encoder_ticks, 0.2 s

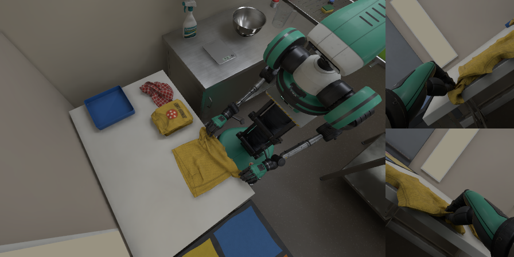R joints -24 5 -8 107 -36 2 37, 440 -137 849, 70 13 -70, 69 14 71, 0, tips 12 42 124, 21 51 126, 1 51 126, -13 47 122, -28 49 109. L joints -25 5 -5 107 -50 5 51, 439 161 847, 71 -12 -70, -69 12 -72, 0, tips 11 -43 124, 21 -48 125, 2 -51 126, -12 -47 122, -27 -49 110. Torso joints 345. Base. Camera 839 168 1916, -28 -34 -90, -84 55 5
1778,2105,1955,3266,1637,2075,2464,0,12,42,124,21,51,126,1,51,126,-13,47,122,-28,49,109,1768,2102,1995,3266,1480,2100,2633,0,11,-43,124,21,-48,125,2,-51,126,-12,-47,122,-27,-49,110,345,0,0,2048

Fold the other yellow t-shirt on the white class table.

1776,2123,1943,3288,1645,2038,2473,0,17,55,118,20,46,124,4,51,124,-13,54,122,-29,55,109,1772,2162,1961,3291,1500,2035,2662,0,17,-55,118,20,-46,123,4,-51,124,-12,-54,122,-29,-58,111,345,0,0,2048
